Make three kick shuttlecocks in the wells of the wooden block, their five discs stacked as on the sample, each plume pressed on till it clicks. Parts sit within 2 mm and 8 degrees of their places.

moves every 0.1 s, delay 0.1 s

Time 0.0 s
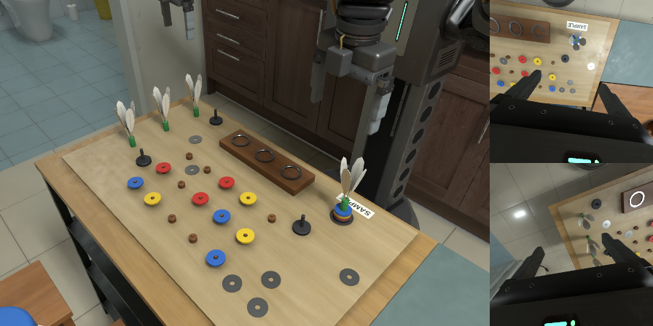C540 R459601506500600500561500421110e488523562 L545590385500600500561500421110e606518403

hold
B505500500
B518500500
B532500500
B538500500
B533500500
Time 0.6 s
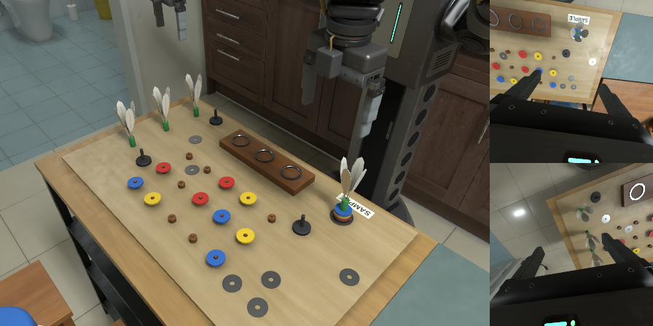C540 R452600501499600500561500421110e482523557 L538589380500600500561500421110e600518398

B519500500
hold
hold
hold
hold
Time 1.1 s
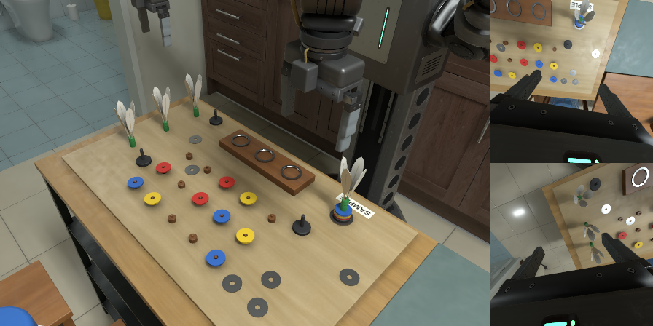C540 R446601497500600500561500421110e475523553 L532590376500600500561500421110e594518393

hold
hold
hold
hold
hold
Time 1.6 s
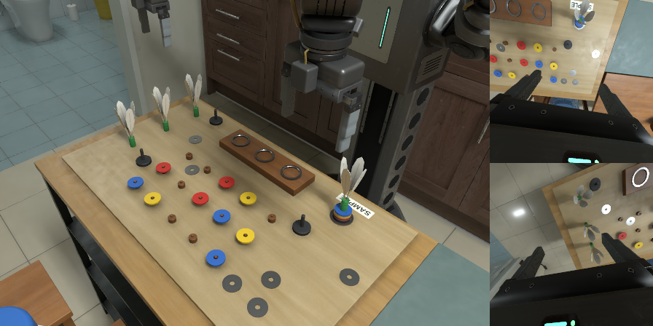C540 R446601496500600500561500421110e475523552 L532590376500600500561500421110e593518393

hold
R499507492500490501460 L498506499500510500460
R502513484500478504460 L499510501500523500460
R505521474501464506460 L502516503499536501460
R506528464502454508460 L503523504499546502460
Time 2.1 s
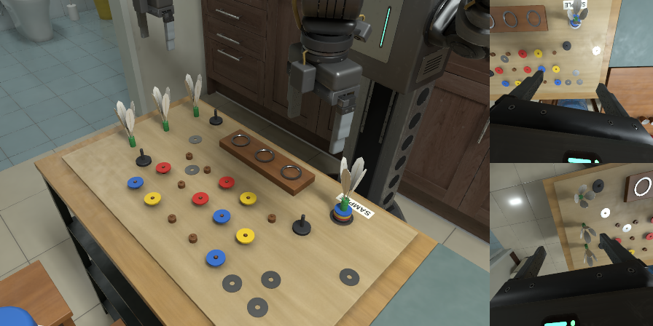C540 R447604492496600500576503436096e475524550 L532593376500600500542500409095e593518393

R504534457503450509460e497515463 L502531504499551502460
R502536454505449509460e495523461 L501537504498552501460e505517482
R498538455506449509468e497526457 L501539506498552501470e503522480
R495538455507449509500e499528456 L501539507498552501500e502525480
R492538456509450510500e501533456 L502538507497552501500e500524483
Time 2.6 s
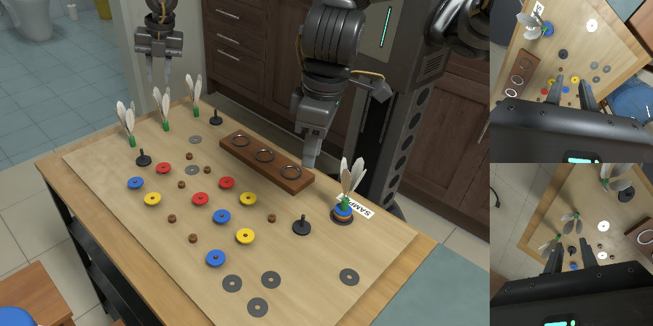C540 R447625467480598498593519530028e473536526 L533612379496600498445497417029e597528383

R490537457511450511500e503536457 L502538506497552501500e499526483
R486537458512450511500e506536457 L502539506496552501500e498525486
R483535460513451510500e510536460 L502539506496552500500e498526485
R482530467515452510500e510534466 L502538506496552500500e496522490
R484524474516453511500e508531474 L501536506496552500500e496523491
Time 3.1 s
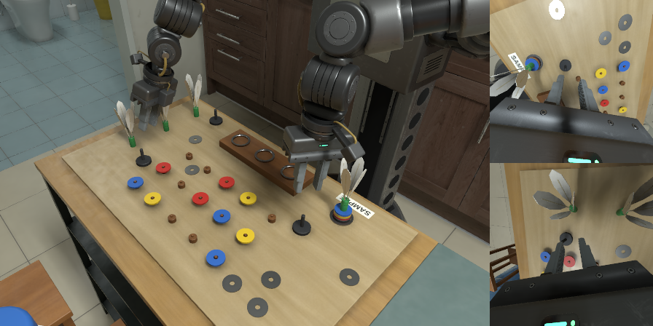C540 R441642448467594496538517591028e476551508 L534631382493600497401493486029e596538377

R488517483514462510500e506523483 L501532506495552500500e497522491
R492512490511472507500e502517491 L502528506495552500500e497517494
R496505496506485504500e500509497 L501523504495552500500e498511496
R499502499 L501518503494551500500e500514495
L501513503495542500500
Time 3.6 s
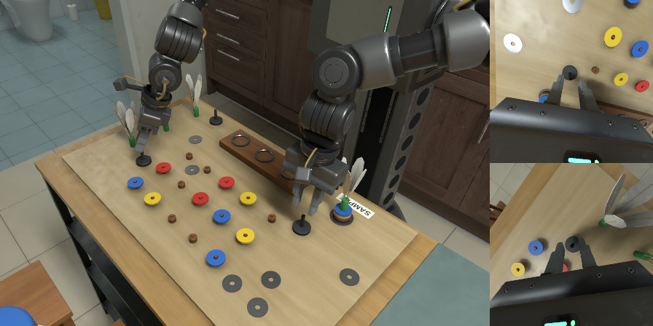C540 R437649441458591495487500599028e479562499 L534646384490599496430496572029e594548373

L501508502497530500500
L500504501498516500500
L500501500499506500500
hold
hold
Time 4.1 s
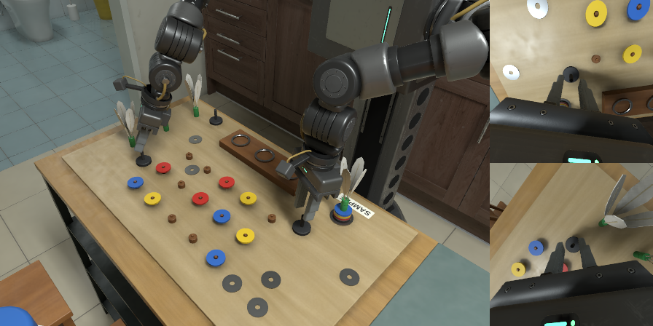C540 R437649441458591495487500599028e479562499 L534649385489599495462500593029e594551372

hold
R500509500
R501518500
R501519500
R500512499
R500507499
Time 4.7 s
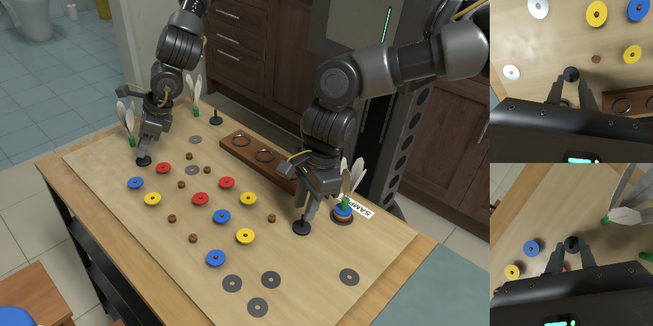C540 R437654441458591495487500599028e478566499 L534649385489599495462500592029e594551372

R501505500500499500479
hold
hold
hold
R500498500
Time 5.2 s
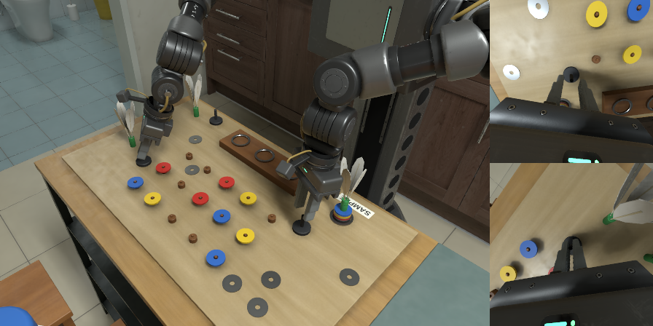C540 R437657441458591494487500599007e478567498 L534649385489599495462500592029e594551372

R502490501
R507483502
R526482506500496500500
R546487511500491500500
R558491515500485500500e493475518
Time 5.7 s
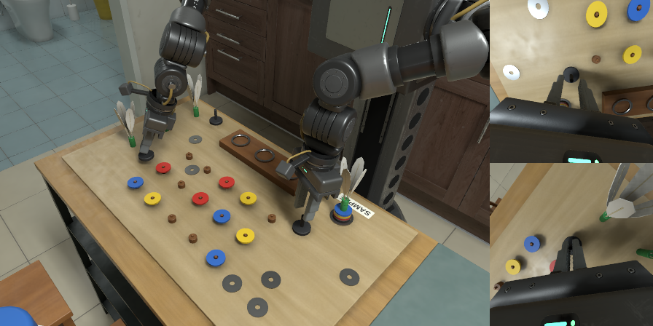C540 R442651442458591493485500599007e478562501 L534649385489599495462500592029e594551372

R561494516500481500500e496477515
R562495515500479500500
R563497515500478499500
R563496515500478499500
R561496515501478500500
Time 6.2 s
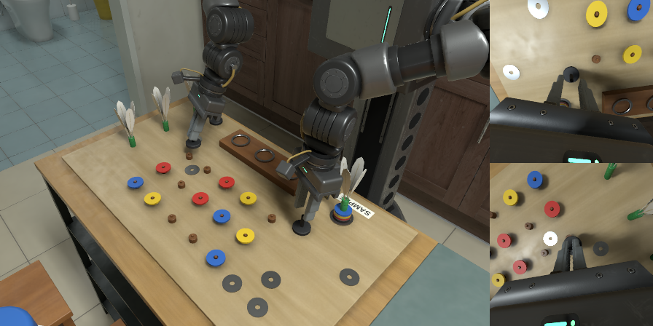C540 R473648449462590480453500588007e475552508 L534649385489599495462500592029e594551372

R555498513501478500500e507490495
R546500511500479499500e506493496
R532503507500483499500e501499499
R519506505500487499500
R509505502
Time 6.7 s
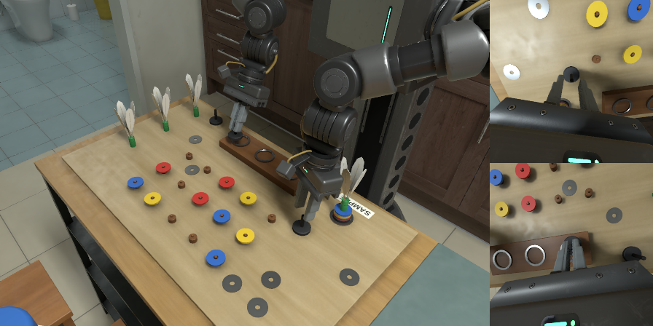C540 R498647456472590468425500566007e478548506 L534649385489599495462500592029e594551372

R502502501500498500500
R500500500
hold
hold
R501501500 L500504501
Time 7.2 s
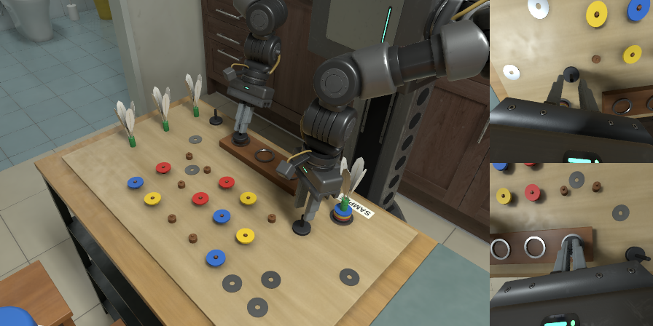C540 R501648456474590466421500561007e478549507 L534649385489599495462500592029e594551372

R502502500 L501508501
R501503501 L501513501
R500504501 L501515500
R500504500 L500513500
R500504500 L499508500
